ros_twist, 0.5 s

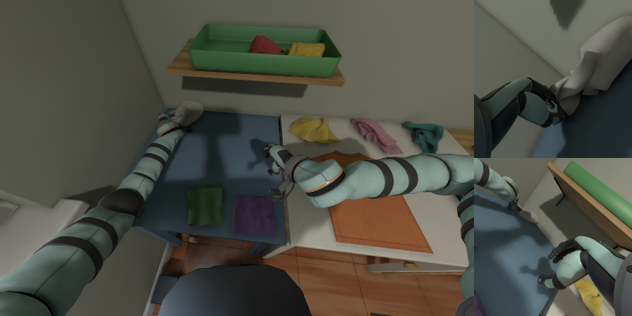R 453 -115 882, 29 15 -95, 93 21 31, 35, tips 13 15 104, 18 63 105, 3 64 105. L 766 294 762, 43 29 -86, -75 -42 -52, 17, tips 13 -26 104, 18 -55 105, 3 -55 105. Base. Head -3 41. Camera 190 -5 1277, 59 -4 -81, -5 -100 1

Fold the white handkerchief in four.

right_twist: {linear: {x: 0.000, y: 0.000, z: 0.000}, angular: {x: 0.00, y: 0.00, z: 0.00}}
right_gripper: {position: 0.035}
right_thumb: {thumb_x: 0.000, thumb_y: 0.000, thumb_z: 0.000}
right_index: {index_x: 0.000, index_y: 0.000, index_z: 0.000}
right_middle: {middle_x: 0.000, middle_y: 0.000, middle_z: 0.000}
left_twist: {linear: {x: -0.002, y: 0.001, z: 0.000}, angular: {x: 0.00, y: 0.00, z: 0.00}}
left_gripper: {position: 0.005}
left_thumb: {thumb_x: 0.000, thumb_y: -0.009, thumb_z: -0.001}
left_index: {index_x: -0.001, index_y: 0.011, index_z: -0.001}
left_middle: {middle_x: 0.000, middle_y: 0.011, middle_z: -0.001}
cmd_vel: {linear: {x: 0.000, y: 0.000}, angular: {z: 0.000}}
head: {pan: 0.00, tilt: 0.00}
